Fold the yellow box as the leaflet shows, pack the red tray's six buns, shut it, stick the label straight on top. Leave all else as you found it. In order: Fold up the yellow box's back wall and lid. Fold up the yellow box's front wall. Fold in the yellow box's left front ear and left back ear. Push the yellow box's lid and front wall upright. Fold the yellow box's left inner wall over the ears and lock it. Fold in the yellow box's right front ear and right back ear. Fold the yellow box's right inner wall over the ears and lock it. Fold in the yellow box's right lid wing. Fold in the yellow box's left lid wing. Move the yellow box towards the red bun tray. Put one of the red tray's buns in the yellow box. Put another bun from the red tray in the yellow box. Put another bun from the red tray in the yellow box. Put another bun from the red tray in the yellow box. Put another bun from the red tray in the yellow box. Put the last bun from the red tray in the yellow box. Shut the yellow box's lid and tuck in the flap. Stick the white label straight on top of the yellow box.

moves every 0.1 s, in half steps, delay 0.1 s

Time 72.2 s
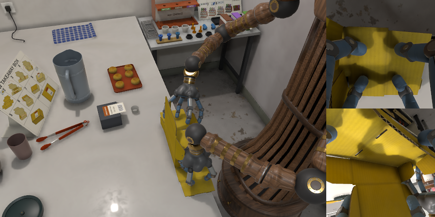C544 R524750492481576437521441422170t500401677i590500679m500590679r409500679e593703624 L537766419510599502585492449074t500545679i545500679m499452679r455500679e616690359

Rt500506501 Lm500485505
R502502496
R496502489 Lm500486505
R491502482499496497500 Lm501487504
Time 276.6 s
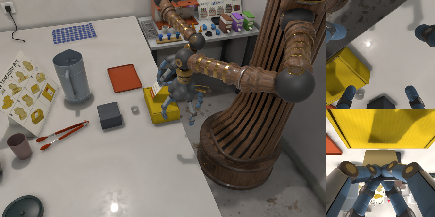C544 R498729539434573482468452418004t500488678i512500678m499512678r488500678e502658644 L522720475500600500542500409150t500585679i585500678m500415679r415500679e599628409

R519538507t500505498i495500498m499493497r506500497e504520491
R522536506
R522534506
R521536508
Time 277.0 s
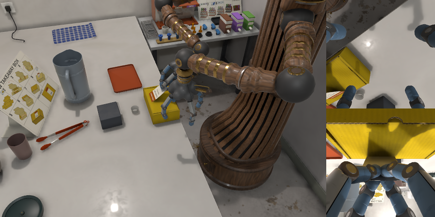C544 R502738540432571482470450419004t500489678i512500678m499512678r488500678e503663642 L522720475500600500542500409150t500585679i585500678m500415679r415500679e599628409

R519536507500500496500
R514534507502500490500t500503498i496500498m499494497r505500498e505512503
R503520504504500482500t500501499i499500499m500498499r502500499e500496509
R496506500507500472500t500499500i501500500m500501500r499500500e496484518
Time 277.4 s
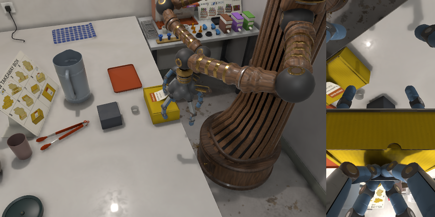C544 R505746541434573483468452418004t500489678i512500678m499512679r488500678e505668642 L522720475500600500542500409150t500585679i585500678m500415679r415500679e599628409

R493500501509500467500t500499500i502500500m500502500
R493498501507500466500i501500500m500501500
R493500501507500466500t500499500m500501500r499500500
R491502500509500467500t500497500i503501500m500502500r497500500
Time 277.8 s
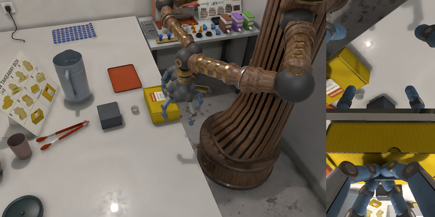C544 R505748541452587488458465416006t500487678i512500678m499513679r487500678e504665646 L522720475500600500542500409150t500585679i585500678m500415679r415500679e599628409

R492506498509500467500t500490500i510501501m500509500r491500500e495486502
R494508499507500466500t500494500i507501501m501505500r496500500e496490494
R494506499507500466500t500488501i514502502m501510500r492500501
R496504500506500468500t500489503i515504504m501505501
